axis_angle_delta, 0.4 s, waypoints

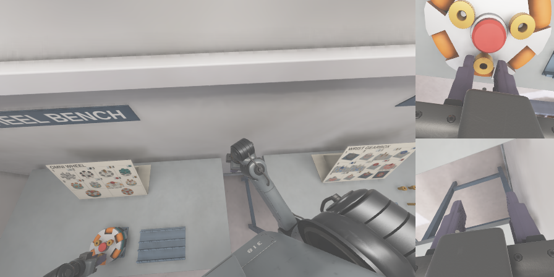R 300 -228 1116, -1 0 -100, 83 -56 0, 56. L 260 544 964, 0 0 -100, -48 -88 0, 29. Base. Camera 212 -30 1808, 36 -21 -91, -50 -87 0

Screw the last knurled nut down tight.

right position: 0.0 -0.1 0.0; rotation: -0.94 -0.30 0.12 0.1
left position: 0.1 0.8 -0.1; rotation: -0.80 0.15 -0.58 0.4; gripper: 2.9
base: 0.0 0.0 0.0
